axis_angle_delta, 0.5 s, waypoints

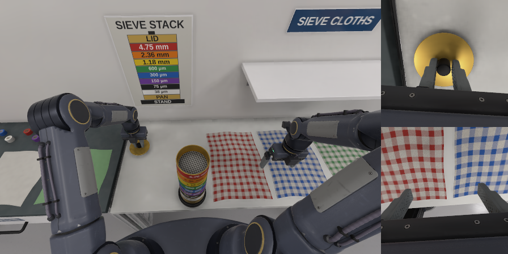R 329 -390 133, 0 0 -100, -8 -100 0, 110. L 563 196 25, 0 0 -100, -8 -100 0, 24. Base. Head -6 50. Camera 50 -9 751, 64 -7 -77, -11 -99 0

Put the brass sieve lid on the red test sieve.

right position: 0.0 0.0 0.0
left position: 0.0 0.0 0.0; rotation: -0.38 -0.85 0.36 0.3; gripper: 0.9
base: 0.0 0.0 0.0
